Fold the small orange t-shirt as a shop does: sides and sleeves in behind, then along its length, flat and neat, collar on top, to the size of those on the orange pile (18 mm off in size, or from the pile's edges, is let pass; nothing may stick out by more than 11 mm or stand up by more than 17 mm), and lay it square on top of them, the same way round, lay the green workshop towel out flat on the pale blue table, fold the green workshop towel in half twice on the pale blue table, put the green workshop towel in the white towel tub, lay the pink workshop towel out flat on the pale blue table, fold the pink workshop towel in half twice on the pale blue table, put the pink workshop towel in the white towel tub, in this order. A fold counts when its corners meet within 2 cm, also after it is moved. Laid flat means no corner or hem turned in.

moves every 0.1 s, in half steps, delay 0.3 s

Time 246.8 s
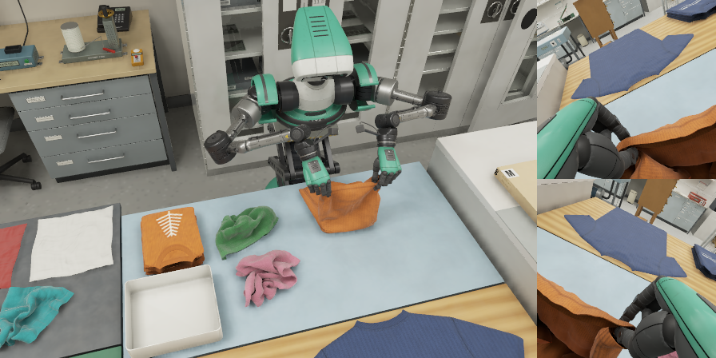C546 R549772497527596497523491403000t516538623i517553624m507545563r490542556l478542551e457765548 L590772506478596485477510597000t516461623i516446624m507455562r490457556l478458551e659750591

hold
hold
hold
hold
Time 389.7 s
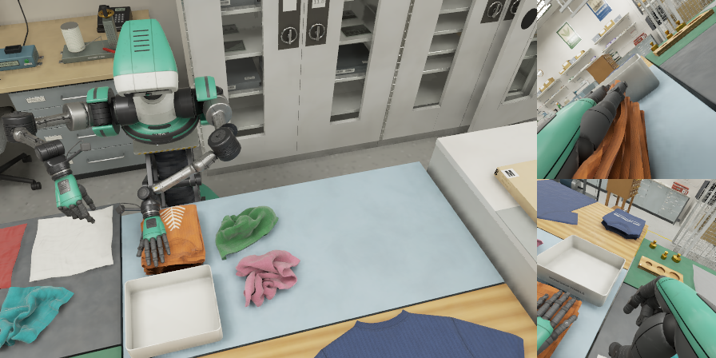C546 R364760468530595500525492404027t515518624i515576626m506544574r490540566l478539559e285740549 L400821471513586451478550584029t555396574i527357597m504347602r483355598l460377585e461759548

L500506500
L500508500
L500508500
L500506500
L500506500t501500499
L500508500
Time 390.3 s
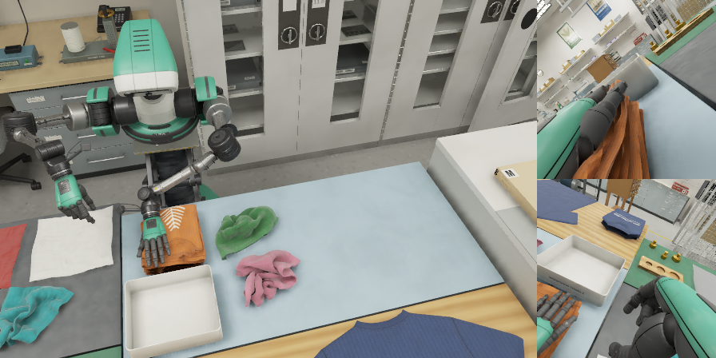C546 R364760468530595500525492404027t515518624i515576626m506544574r490540566l478539559e285740549 L400822471513586451478550584029t555396574i527357597m504347602r483355598l460377585e461760547

hold
L502506499
L502506499t500500501
L502508499
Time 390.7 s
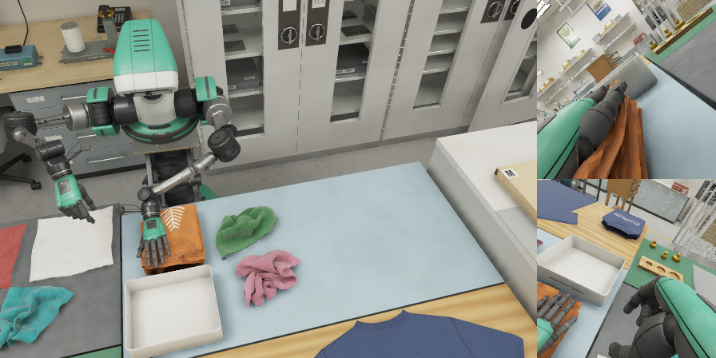C546 R364760468530595500525492404027t515518624i515576626m506544574r490540566l478539559e285740549 L399823471513587452478550584029t556396574i527357597m504347602r483355598l460377585e460760547

L502508499r499501500
Lt500501500
L502506499l501500500
L502508499t499500500
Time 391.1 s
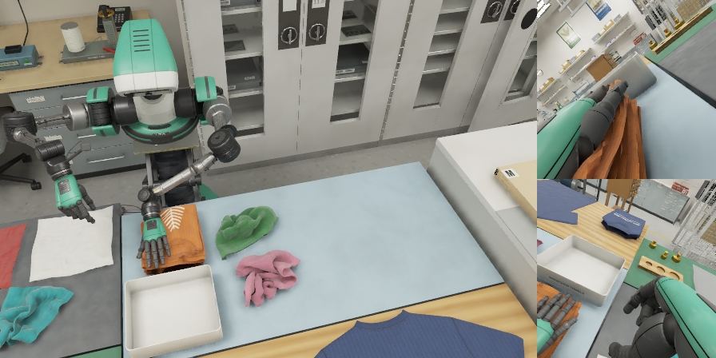C546 R364760468530595500525492404027t515518624i515576626m506544574r490540566l478539559e285740549 L399823471513587452478550584029t556396574i527357597m504347602r482355598l460377585e460761547

hold
L500508500
L500508500
L502508499r501500500
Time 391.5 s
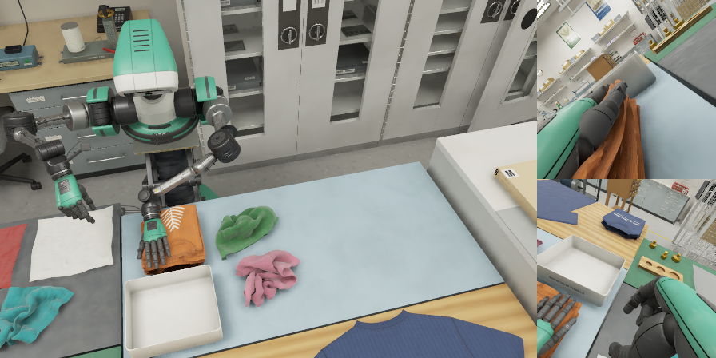C546 R364760468530595500525492404027t515518624i515576626m506544574r490540566l478539559e285740549 L400824471513587452478550584030t555396574i527357597m504347602r482355597l461377585e460761547

hold
Ll499501501
Li499500501r500500501
Lt501500500
hold
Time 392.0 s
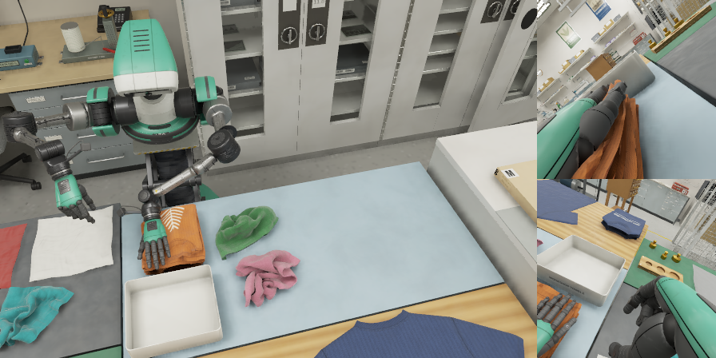C546 R364760468530595500525492404027t515518624i515576626m506544574r490540566l478539559e285740549 L399824471513587452478550584029t555396574i527357597m504347602r483355597l460377585e460761547

hold
Li500501500
hold
Lt499500500i501500499
Li501500499
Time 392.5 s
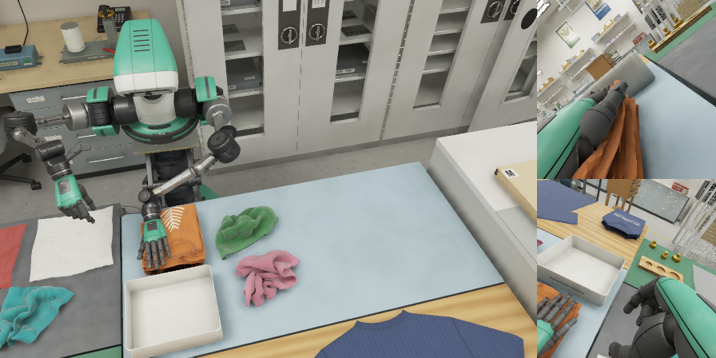C546 R364760468530595500525492404027t515518624i515576626m506544574r490540566l478539559e285740549 L399825471513587452478550584030t556396574i526356597m504347602r483355597l460377585e460761547

Li501500499
L500498500500500500500i500500498
L500490500i501496492
L502478499497500499500i501495491
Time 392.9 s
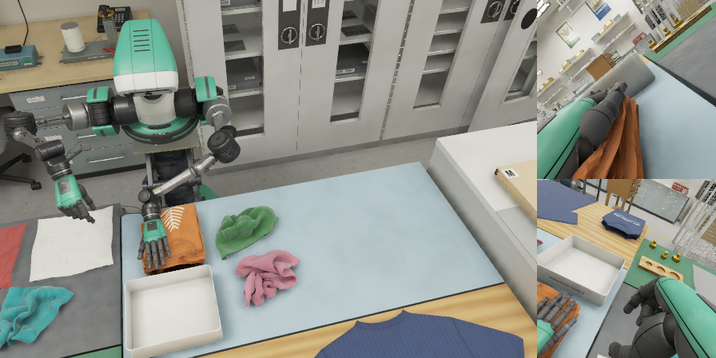C546 R364760468530595500525492404027t515518624i515576626m506544574r490540566l478539559e285740549 L399824471513587452478550584028t555396574i527360601m504347602r483355597l460377585e460761547

L502464499i500496493
L500450500i500499500
L501444502498500501500i500500501l500499499e510468505
L501446502i500502504e508468505
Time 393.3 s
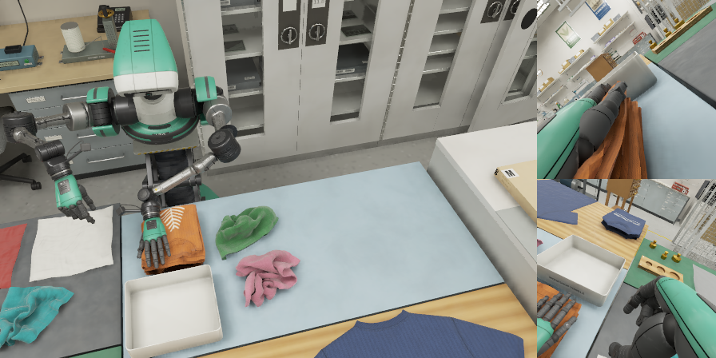C546 R365760468530595500525493404026t515518624i515576626m506544574r490540566l478539559e285740549 L400821471513586452478550584030t555396574i527356593m504347602r483355598l460378586e461760548

L501454504e508474505
L502464510e510480505
L508470523
L513474536
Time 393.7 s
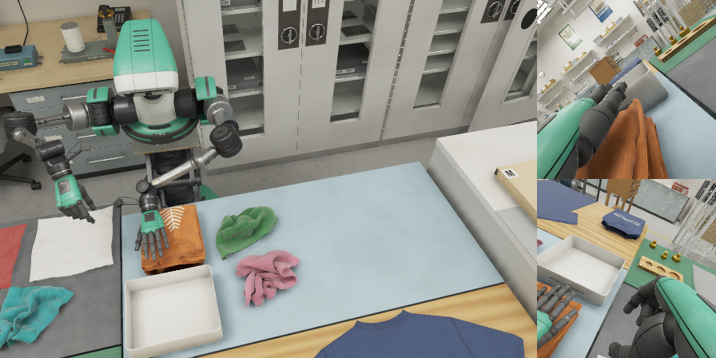C546 R364760468530595500525492404026t515518624i515576626m506544574r490540566l478539559e285739549 L400810471513586451478551583030t555396574i527356596m504347602r483355598l460377585e463754549

L518476549
L520480561
L519486563e534482517
L517492562e532484516
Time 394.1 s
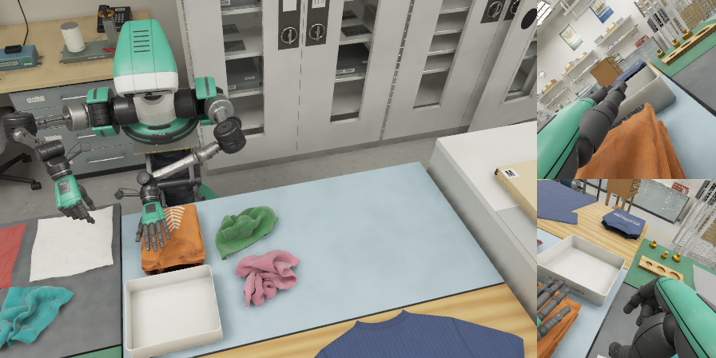C546 R364760468530595500525492404026t515518624i515576626m506544574r490540566l478539559e285740549 L402805477513586451478551583029t555396574i527357597m504347602r483355598l460377585e468751550

L515498558503500501500e524488514
L512502555504500500500
L511502553504500500500
L509504554504500500500
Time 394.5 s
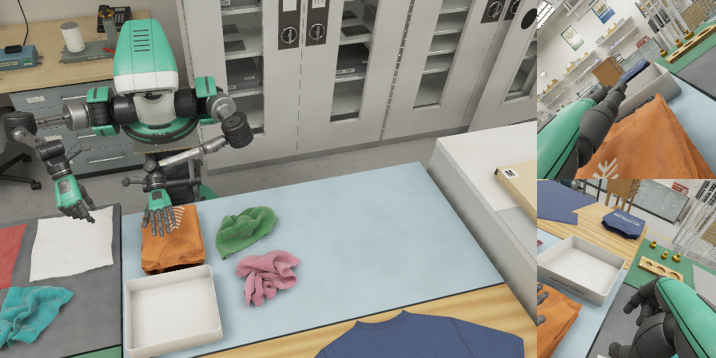C546 R364760468530595501525493404027t515518624i515576626m506544574r490540566l478539559e285740549 L406803490513586451478551583029t555396574i527357597m504347602r483355598l460377585e474748554

L508506550505500502500
L506506545504500500500e508496505
L502506535504500500500
L503504525
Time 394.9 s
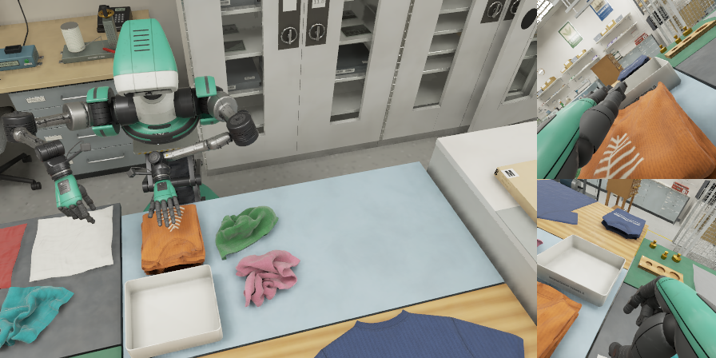C546 R364760468530595500525493404027t515518624i515576626m506544574r490540566l478539559e285739549 L408804500512587453478549584029t555396574i527357597m504347602r483355598l460377585e478748556

hold
hold
L500500500
hold
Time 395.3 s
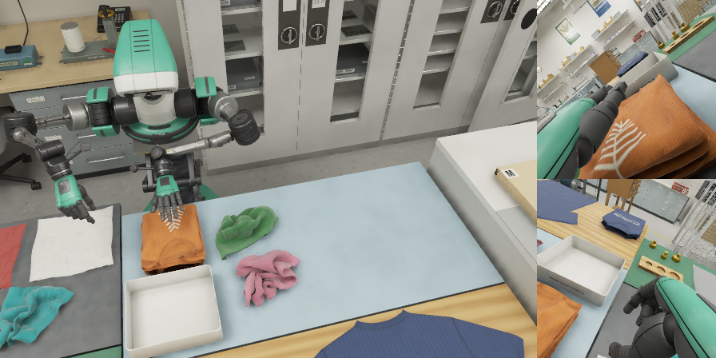C546 R364760468530595500525492404027t515518624i515576626m506544574r490540566l478539559e285740549 L408805506511588454477547585029t555396574i527357597m504347602r483355598l460377585e479748556

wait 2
R506504500 L505492496503500501500
R514510497502500499500i500499500 L511482490506500504500
R521516494504500500500 L519468482509502507500
R527518492507500502500t500501500 L525460476512504510500
R533522490507500502500t500505499i500495499m500500499r500500499l501500500 L530452472513504512500e546482538
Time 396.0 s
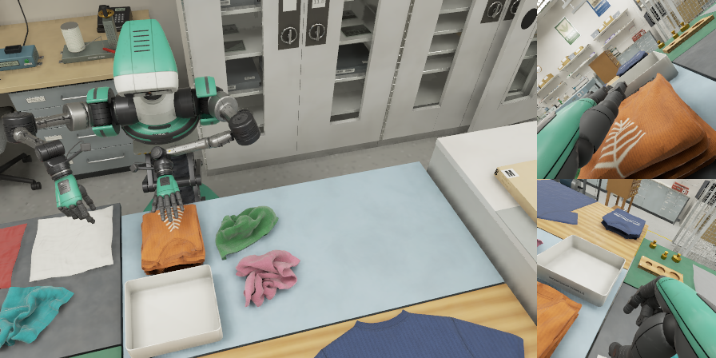C546 R365761468530595501525493404026t515518624i515576626m506544574r490540566l478539559e285740548 L409804505511589455477546586029t555396574i527357597m504347602r483355598l460377585e480747557

R537526491507500502500t500502500i499498500m500500501 L533446469514504514500e542482540
R536528489507502502500t500505499i500495499m500500499 L532442467516504513500e540482539
R537528491507502502500t500499500i500501500m500500501 L533446469516504513500e534488534
R534526489507502502500i500501500 L531450469514504514500
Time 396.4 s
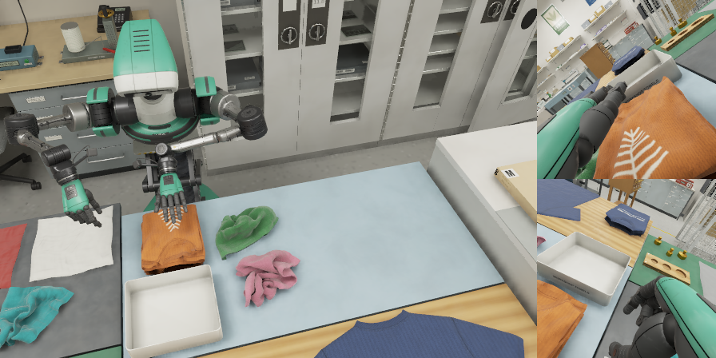C546 R371765466529595505525497403022t515521624i515573625m506544574r490540566l479539559e290739544 L414796500504593463476537590029t555396574i527357597m504347602r483355598l460377585e489744564

R531522491507500502500t500498501m500500501 L528456473513504512500
R523516494 L524462478510502509500
R518512496503500501500 L516472486507502506500
L508486493
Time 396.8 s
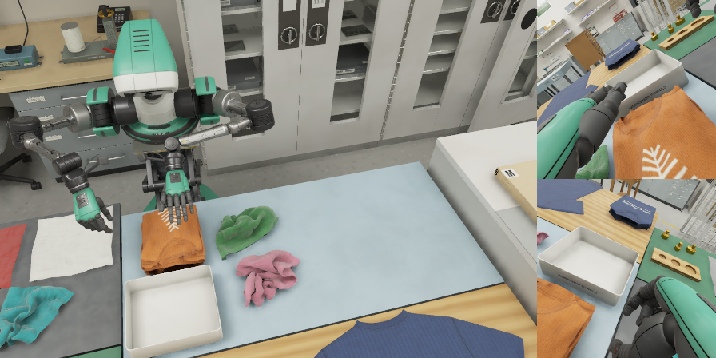C546 R378771464528595510524503403022t515521624i515573625m506543574r490540566l479539559e296739540 L420786494494596473476525594029t555396574i527357597m504347602r483355598l460377585e494743570

hold
hold
hold
hold
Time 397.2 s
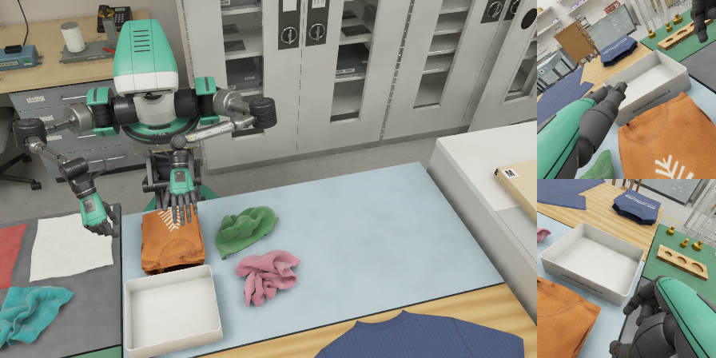C546 R381773463527596512524505403023t515521625i515573625m506543574r490540566l479539559e298739538 L422781492491597478477520595029t555396574i527357597m504347602r483355598l460377585e495742571

hold
L500500500
hold
L500500500
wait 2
Lt504502501i499501501m500501502
Lt519519512i495509510m499518515r500509508l501502502
Lt521547530i491520518m499571522r502547523l502518514
Lt499575544i491529521m501601488r505589504l511561515
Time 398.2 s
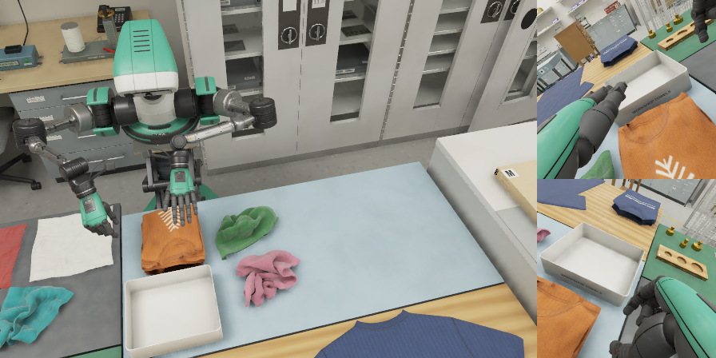C546 R381773463527596511524504403023t515521625i515573625m506543574r490540566l479539559e298739538 L422782492491597477477520595029t555396574i527357597m504347602r483355598l460377585e495742571

Lt455588538i493528516m503580458r507587464l517578485
Lt446569519m502534457r505550450l513557460
L500500500t461537503i499508503l511519466
Lt484517497m500502493l505501484
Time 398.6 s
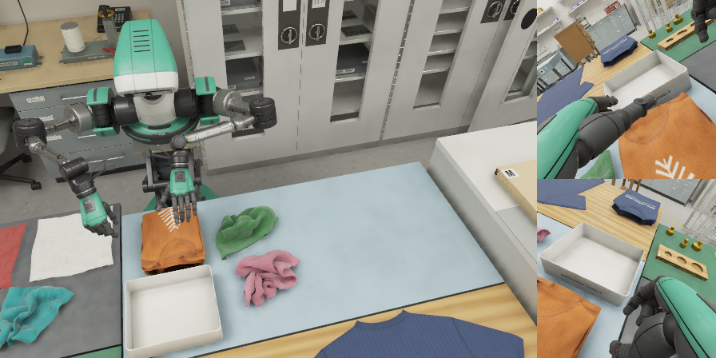C546 R381773463527596511524505403023t515521625i515573625m506543574r490540566l479539559e298739538 L422782492491597477477520595031t570457613i517382618m505441610r486431614l467423604e495742571

Lt490507498m500500495r500500494l502500494
Ll501500496
Lt496499500i500501501r500500498
R500500500 L504498499503500501500r500500499
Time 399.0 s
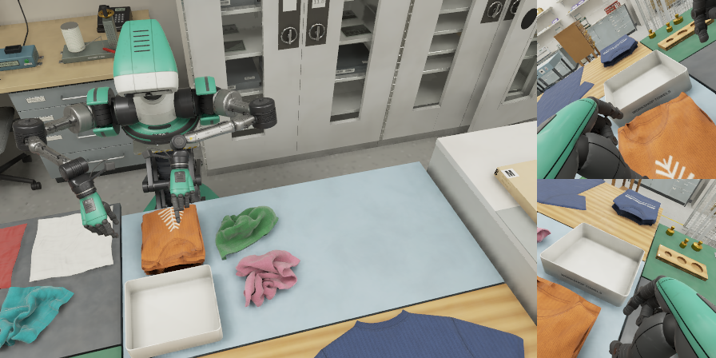C546 R381773463527596511524505403023t515521625i515573625m506543574r490540566l479539559e298739538 L422782491491597477477520595070t521511624i515395624m506457577r490460570l479461562e495742571

R501500497502500499500i500499500 L507498495503500503500t499497501i500503501
R503500497 L514500491504500505500
R503500497503500501500t500501500 L517500489504500505500t500496501i500503501
R505502496503500501500 L521500488507500506500t500494502i500503501
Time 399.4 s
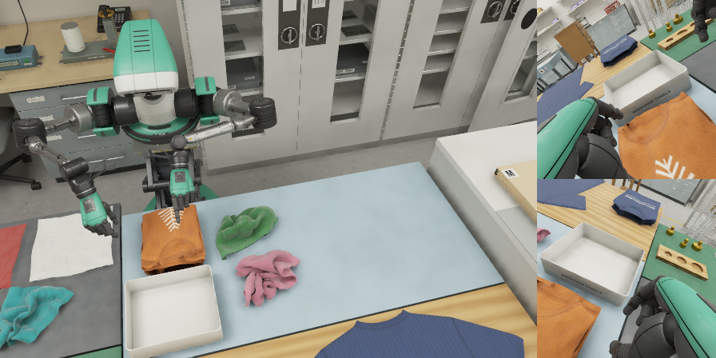C546 R381773463527595511524505403023t515521625i515573625m506543574r490540566l479539559e298739538 L423782491490597478476519595069t516511623i515397625m506456574r490460566l479461559e495743571

R507504495 L520498486507500506500t500499500i500498499
R507506495503502501500 L520500484507500506500t500497500i500502500
R507508495503502501500 L518500485507500506500i500501499
R509508495504500500500 L518502485507500506500e503502503
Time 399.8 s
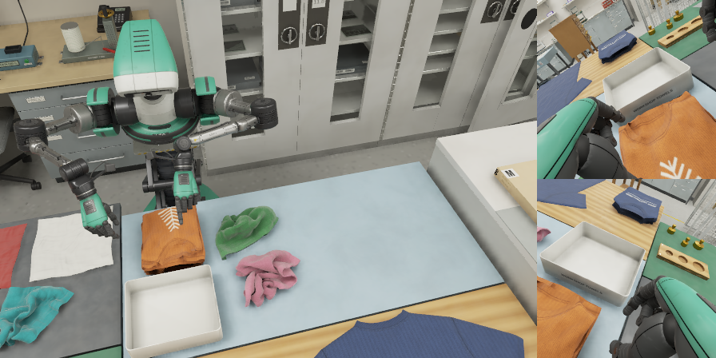C546 R381773462527595513524506403022t515521625i515572625m506543574r490540566l479539559e300739537 L426782489487597482476514596062t515506625i515401626m506456574r490460566l479461559e497744572

R511510496 L517500483507500506500t500498499i500501498e501498502
R511508496502500499500 L518500480507500506500t500497499i500503498
R512510498 L516502481507500506500t500496499i500504498
R513514495503500501500 L515504482507502506500t500495500
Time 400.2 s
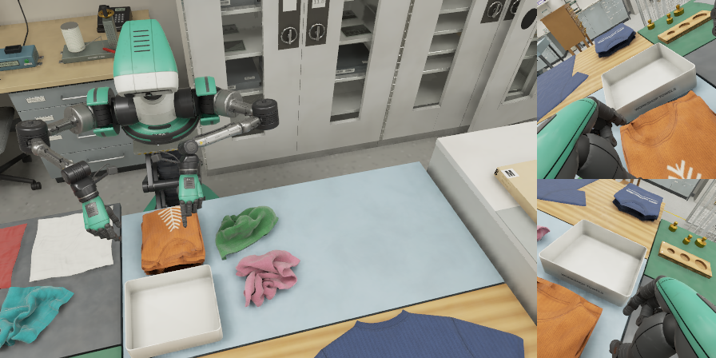C546 R383775461527595515524509403022t515521625i515572625m506543574r490540566l479539559e303739536 L429782486482598487476509597057t515503625i515406627m506456574r490460566l479461559e497744573

R515514494503500501500 L515504482507502506500t500493500i500505500
R516514496504500500500i500499500 L514502480507500506500t500493500
R516514498 L512502481507500506500t500494500i500506500
R516516498503500501500 L510502481507500506500t500499500i500501500
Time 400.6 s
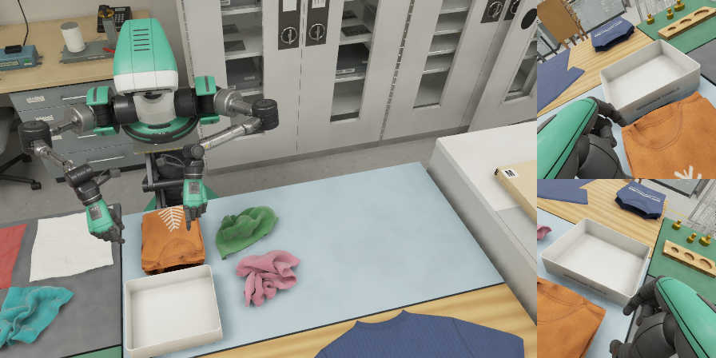C546 R386777461526595517524510403022t515521625i515572625m506543574r490540566l479539559e305740534 L432783482478597492476503597049t515498624i515410625m506456574r490460566l479461559e497746572

R516518498 L511504479507500506500t500494500i500506500m500500499
R518518498503502501500 L511504479507500506500t500497500i500504500m500501500
R518518498t500502500 L509504478507500506500t500495500i500505500m500500501
R518518498503500501500t500507499i500495500m500500499 L507506478507500506500t500496500i500504500m500500501
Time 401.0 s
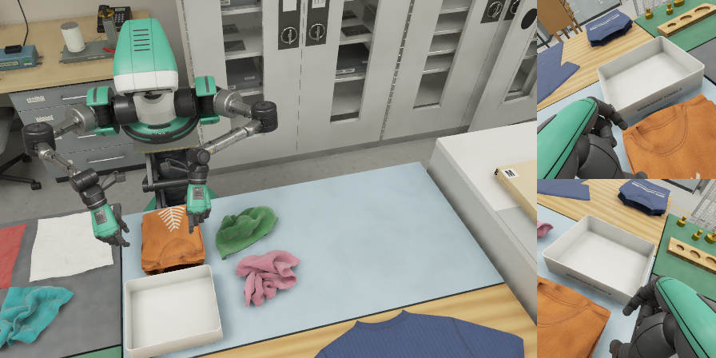C546 R389781460526595519524512404021t515521625i515572625m506543574r490540566l479539559e308741533 L435783478474597496476497597040t515492624i516416625m506456574r490460566l479461559e496747570

R518522498504500500500t500500499i499500500m500501500 L507510478507500506500t500496500i500505500
R522526496506500500500t500499500m500501500 L506514476510500505500t500496500i500505500
R525530497507500502500i500501500e528508490 L506522476512500504500t500496500i500505500
R527534499507500502500e533506490 L504532477514500503500t500496500e476504475
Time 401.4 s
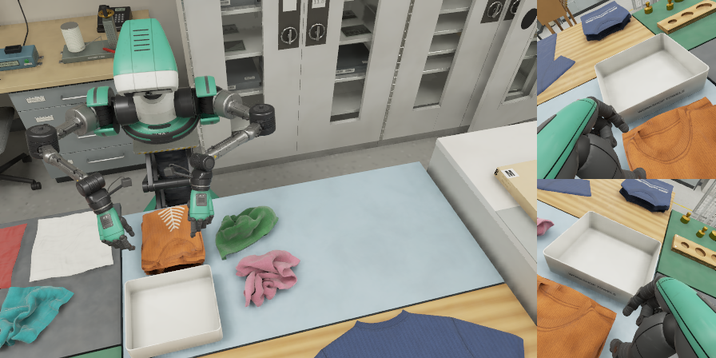C546 R392784460525595520523514404016t515525624i515570625m506543574r490540566l479539559e312742531 L436785474470595501476491597031t515486624i516422625m506456575r490460566l479461559e493748567

R527536499507500502500m500499500 L505538479512500504500t500496500
R523528498504500500500 L505530483510500503500t499496500i499501500
R515520501504500500500 L503522490507498502500t500496499i500505499m500500499
R507508502 L500508496t500501500i499500500m500500499
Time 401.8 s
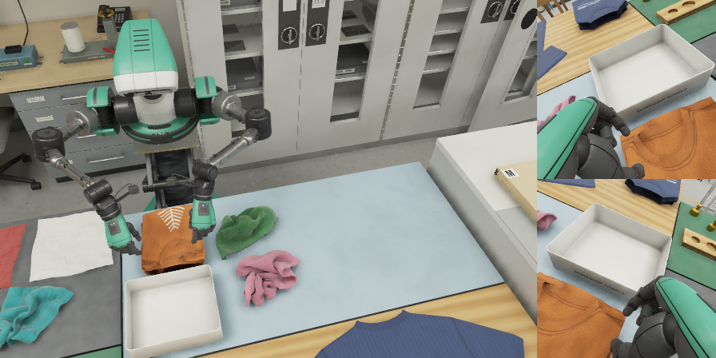C546 R398791459525594525523519405020t515523624i515571625m506544574r490540566l479539559e318744529 L437790470467594510477482596024t515481624i516428625m506457575r490460566l479461559e489750563

Lt500498500i500503500
L500500500t501490498i501509498m500500498r500500498l500500498
Lt500501500i500500501m500500501r500499500l500500501
Lt500503501i500496501r500500501l500500501
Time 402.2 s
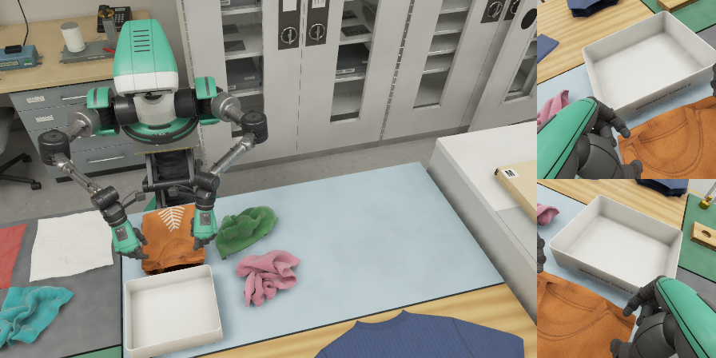C546 R400795459524593527523522405019t515523624i515571625m506543574r490540566l479539559e320746528 L438794468466593514477478595020t515478624i515429625m506457574r490460566l479461559e487751561

R498502501 L500502500r500500501
R498506501498500501500 L500504500
R498510501 L500508500497500499500
R498514501497500499500 L500514500496502500500i499500500
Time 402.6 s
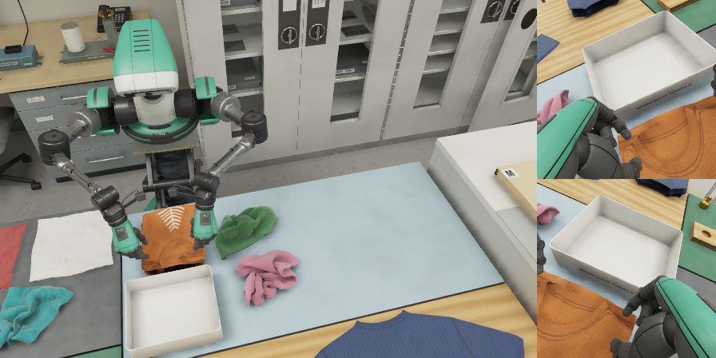C546 R400794459524593527523522405019t515523624i515571625m506543574r490540566l479539559e320746528 L438794468466593513477478595019t515477624i516430626m506457574r490460566l479461560e487751561

R496518501496500500500 L500518500496502500500
R496520500496500500500 L500520500496500500500
R496520500496500500500 L500520500495500498500
R496520500496500500500 L502522499495500498500
